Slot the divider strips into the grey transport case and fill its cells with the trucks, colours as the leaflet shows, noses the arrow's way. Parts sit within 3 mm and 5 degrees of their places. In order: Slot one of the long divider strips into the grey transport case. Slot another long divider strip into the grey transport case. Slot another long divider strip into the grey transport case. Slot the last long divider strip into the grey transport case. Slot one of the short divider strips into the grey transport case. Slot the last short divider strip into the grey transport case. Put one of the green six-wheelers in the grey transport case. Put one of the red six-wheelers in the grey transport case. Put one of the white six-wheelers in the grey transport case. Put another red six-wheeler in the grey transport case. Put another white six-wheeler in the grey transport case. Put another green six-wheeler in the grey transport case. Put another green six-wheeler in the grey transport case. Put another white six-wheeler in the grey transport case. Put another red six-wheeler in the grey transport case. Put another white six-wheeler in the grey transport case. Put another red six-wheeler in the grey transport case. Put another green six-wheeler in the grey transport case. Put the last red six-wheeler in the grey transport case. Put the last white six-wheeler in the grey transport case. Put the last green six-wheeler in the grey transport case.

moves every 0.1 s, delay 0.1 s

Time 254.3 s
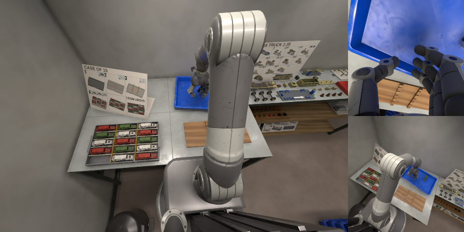C557 R544665407502600500595498532029t500473675i530526678m500525678r470525678e533540327 E495557

R545501540500516500500
R545502540500515500500
R545502540501515500500
R544502540501514501500
R541503537501510501500
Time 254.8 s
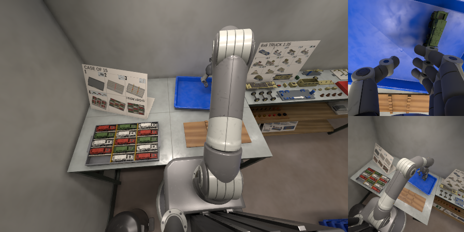C557 R569666430501600499600499503029t500473675i530526678m500525678r470525678e542557344 E495557

R536506533501506500500
R525508524
R514509514
R506506506
hold
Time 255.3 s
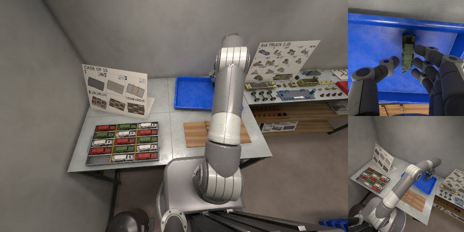C557 R581670441500600499600500497029t500473675i530526678m500525678r470525678e550572353 E495557

hold
hold
hold
R500504499501501500500
R500509499
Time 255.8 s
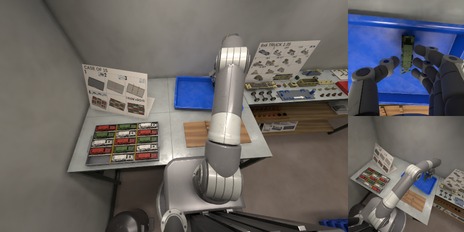C557 R581671441501600500600499497029t500473675i530526678m500525678r470525678e550571352 E495557

R501513500
R501515500
R500512500
R500508500
R500504500
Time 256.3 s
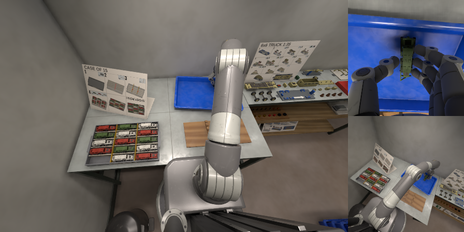C557 R581677441501600500600500496029t500473675i530526678m500525678r470525678e550574353 E495557

hold
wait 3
Rt500504501i500495500m500494500r500495500
hold
Ri500495500r500495500
Rt500499500i500498500m500499500r500499500
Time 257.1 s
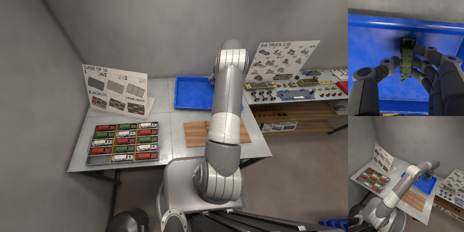C557 R581678441501600500600499496024t500475677i530522679m500522679r470522679e550574354 E495557

Rt500508497i500496498m500496498r500496498
Rt500515494i500493497m500492497r500493497
Rt500521491i500490496m500489496r500490496
Rt500520492i500491497
R500495500
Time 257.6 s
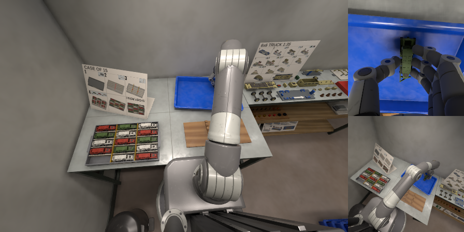C557 R581678441500600500600500496021t500477675i530521678m500521678r470521678e550574353 E495557

R500485500
R500476500
R499471500
R494472495
R485475487
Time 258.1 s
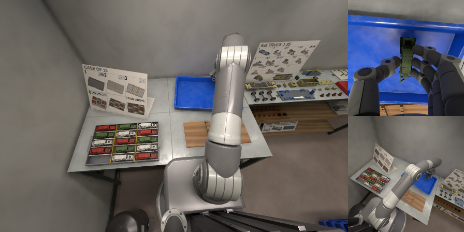C557 R580666440500600501600500496021t500477675i530521678m500521678r470521678e549568350 E495557

R474482476500499500500
R463491466499496499500
R456497461499493499500
R454499460499490500500
R455500459499487500500
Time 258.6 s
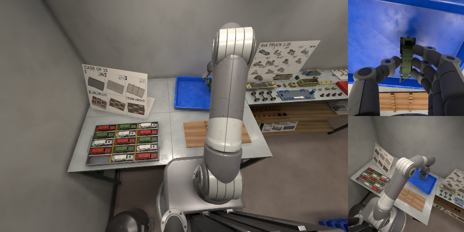C557 R560661422501600501600499507021t500477675i530521678m500521678r470521678e537547336 E495557

R456500460499486499500
R455500460499486499500
R454500460500486499500
R455500460500486500500
R455500460499486500500
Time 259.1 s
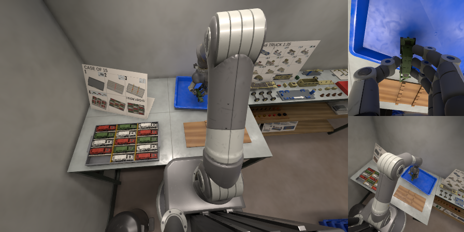C557 R535661400503600502594497533021t500477675i530521678m500521678r470521678e529534318 E495557

R456500461499487499500
R455500460499487499500
R454500460499486500500
R455500462500486500500
R454501462500486500500
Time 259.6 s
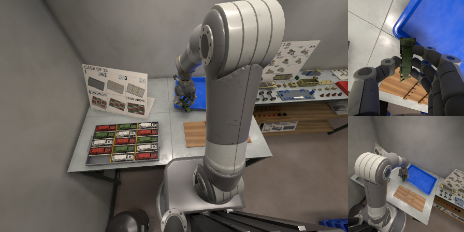C557 R510661378503600503582495557021t500477675i530521678m500521678r470521678e523527303 E495557

R454501462500487499500
R454500463500487499500
R453500463499486500500
R452501463500486500500
R452502464500486500500
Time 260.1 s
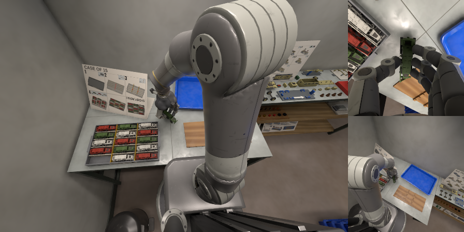C557 R484662357504600505564493577021t500477675i530521678m500521678r470521678e519524293 E495557

R452501464500486500500
R452501465500487500500
R451501466500487500500
R451501467500486500500
R451501467500486500500
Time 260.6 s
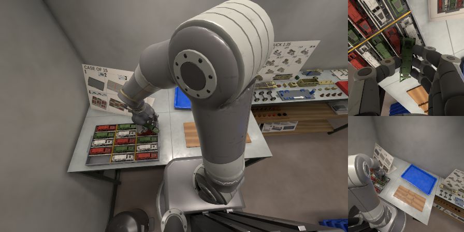C557 R457663337504600507541492591021t500477675i530521678m500521678r470521678e511525290 E495557

R450501467500486501500
R450502467500486501500
R449502468500487500500
R450501469501487500500e475511504
R450501468501486501500
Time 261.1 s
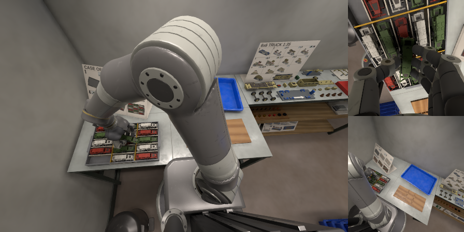C557 R428664319502600509516491598021t500477675i530521678m500521678r470521678e498530291 E495557

R450501468500486501500
R449502468500487501500
R451502470501489501500
R456501472500492501500
R464501477500496501500
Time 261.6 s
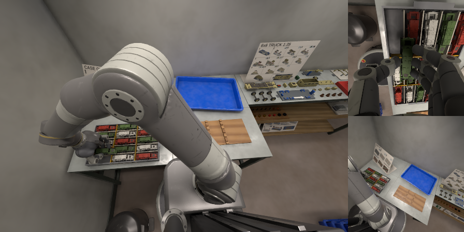C557 R401664302500600510494490599021t500477675i530521678m500521678r470521678e482539290 E495557

R475503484
R486503491
R495501497
hold
hold
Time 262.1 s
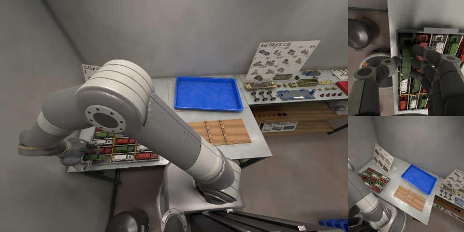C557 R393666297499600510493490599021t500477675i530521678m500521678r470521678e476542288 E495557

R501506500500499500500
R501513501500498501500
R501520501
R501522500
R501519499
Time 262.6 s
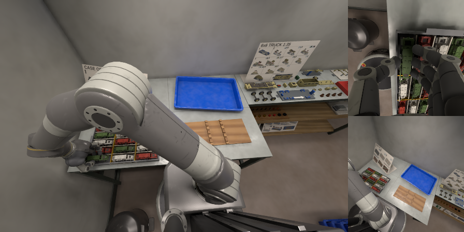C557 R394674298498600510492490599021t500477675i530521678m500521678r470521678e474545289 E495557

R501513500
R501506500500500500500
R500501500
hold
hold
Rt500513496i500493498m500491497r500492498
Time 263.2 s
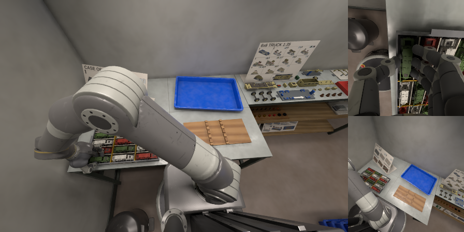C557 R394677297499600510492490599022t500476675i530522678m500521678r470521678e472546290 E495557

Rt500505498i500498499m500497499r500497499
Rt500499500i500501500m500501500r500501500
Rt500498500i500502500m500502500r500502500
Rt500498500i500502500m500502500r500502500
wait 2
R500494500
R500488500t500499500
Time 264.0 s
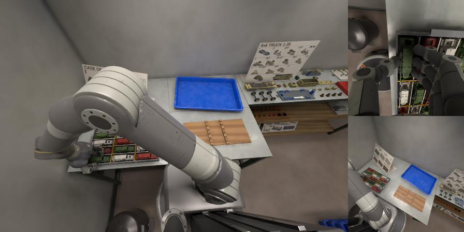C557 R394677297499600510492490599026t500474675i530524678m500524678r470524678e472546290 E495557

R500485500m500502500r500501500
R500486500i500501500
R500491500m500501500
Rt500499501r500501500
hold
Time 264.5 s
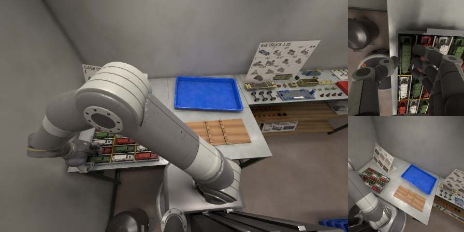C557 R394671297498600510492490599028t500474675i530525678m500525678r470524678e475544289 E495557

hold
R501496502t500492500i500508500m500508500r500508500
R501492504t500483500i500517500m500516500r500517500
R502487505t500476500i500524500m500524500r500524500
R502483507499500500500t500472500i500527500m500527500r500527500
R503479509t500471500i500528500m500528500r500528500
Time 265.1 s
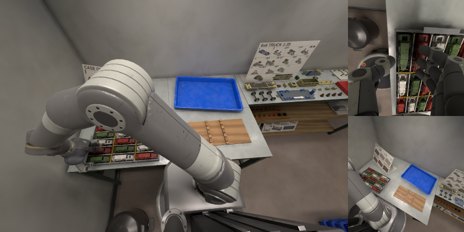C557 R394666299498600510492490599063t500457676i530543678m500543679r470543679e478542290 E495557

R503476511499500499500t500471499i500528499m500528499r500528499
R503473512498500499500t500471499i500523499m500523499r500528499
R503471513497501500500t500472499i500525500m500525499r500527499
R504469514t500480500
R504469513498500499500t500489500i500511500m500512500
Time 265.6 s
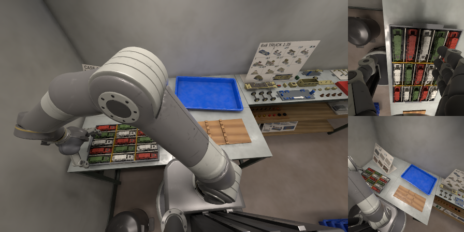C557 R396652306499600506492494600145t500415676i530583679m500583678r470586678e485537291 E495557

R503469512498500499500t500496500i500504500
R503470514498500499500t500498499
R504470514498500499500
R504471513498500499500
R503474511498500499500t500499500
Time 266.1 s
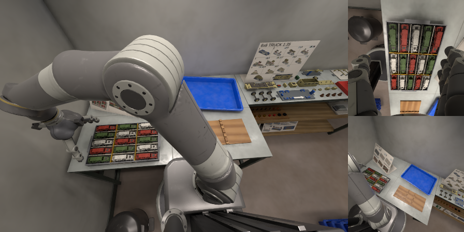C557 R398635313500600502492498600152t500408676i530591678m500591678r470591678e490534292 E495557

R503477510498501500500
R502481509
R502485507
R501489504
R501493503
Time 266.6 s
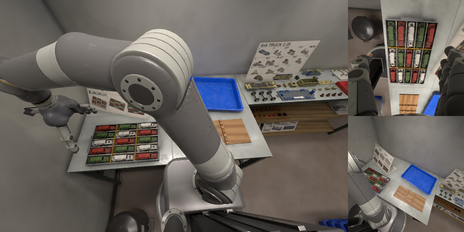C557 R399624318500600500493500600152t500407676i530591678m500591678r470591678e493533292 E495557

hold
hold
hold
hold
hold
